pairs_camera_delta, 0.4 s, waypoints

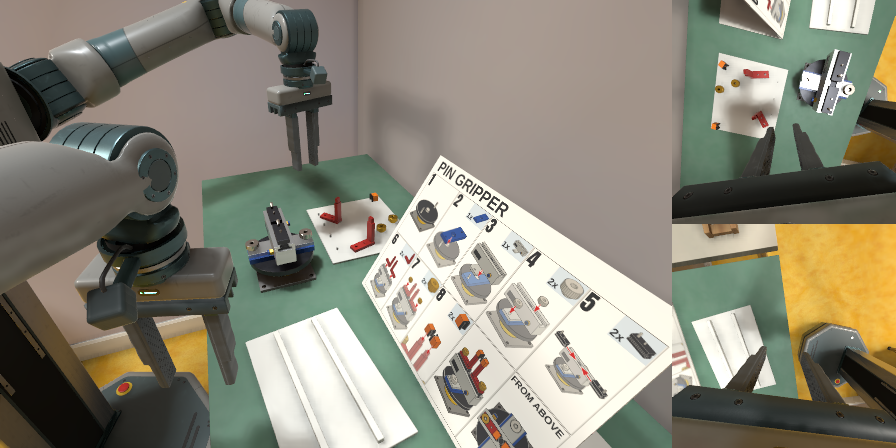R -163 174 422, 3 83 55, -100 4 -1, 64. L -69 -140 804, 3 84 54, -77 36 -52, 33. Base. Camera 519, -3 -84 -55

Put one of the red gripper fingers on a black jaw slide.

R: position x=+0 y=+0 z=+0 | L: position x=+43 y=+29 z=+95 rotation rx=-0.1 ry=-13.3 rz=-9.1 | base forward=+0 left=+0 turn_left=+0.0
